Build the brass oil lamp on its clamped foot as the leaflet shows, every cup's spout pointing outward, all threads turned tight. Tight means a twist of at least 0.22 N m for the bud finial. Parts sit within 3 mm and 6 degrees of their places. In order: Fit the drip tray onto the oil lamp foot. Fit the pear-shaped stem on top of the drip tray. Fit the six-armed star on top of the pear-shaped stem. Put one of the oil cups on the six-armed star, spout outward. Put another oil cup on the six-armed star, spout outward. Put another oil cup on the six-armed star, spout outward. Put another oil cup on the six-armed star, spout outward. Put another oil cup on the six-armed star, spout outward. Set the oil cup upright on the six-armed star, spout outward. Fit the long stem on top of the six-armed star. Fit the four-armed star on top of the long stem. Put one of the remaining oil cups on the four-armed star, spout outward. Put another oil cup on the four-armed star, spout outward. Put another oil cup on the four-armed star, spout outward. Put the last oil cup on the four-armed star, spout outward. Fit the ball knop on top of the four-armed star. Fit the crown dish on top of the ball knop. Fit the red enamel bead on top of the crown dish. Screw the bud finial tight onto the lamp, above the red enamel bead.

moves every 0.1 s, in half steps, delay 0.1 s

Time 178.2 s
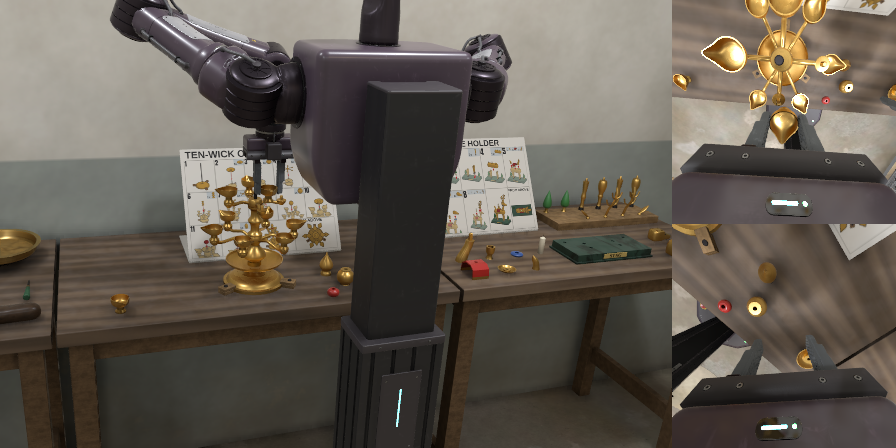C520 R533652663499600500530500596062e594542672 L471620631500600500594500535039e412523598

hold
hold
hold
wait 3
L490502503500498500500
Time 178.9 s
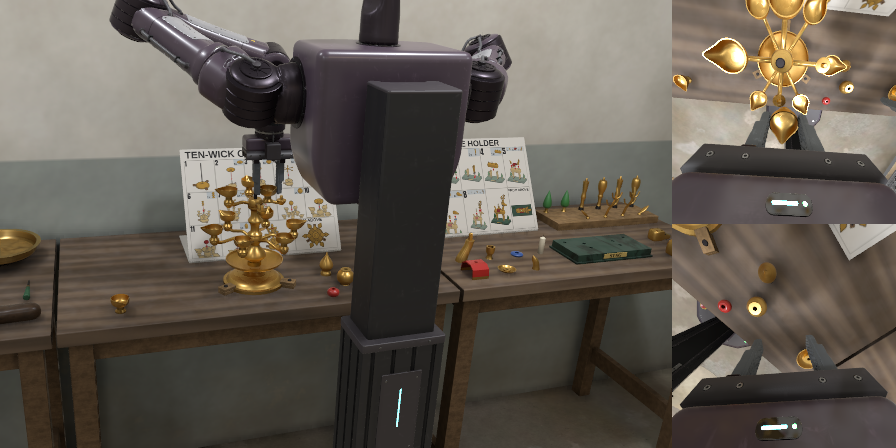C520 R533652663499600500530500596062e594542672 L471620631500600500594500535039e411523598

L483506507
L484508506
L490508503
L496508502
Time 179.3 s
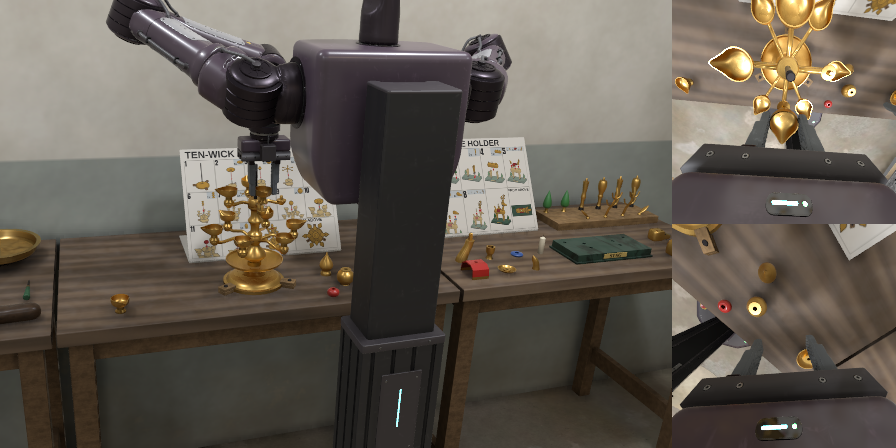C520 R533652663499600500529500596062e594542672 L468622632500600500593500536039e410524597

L500508500
L502508497
L502510497
L500512497
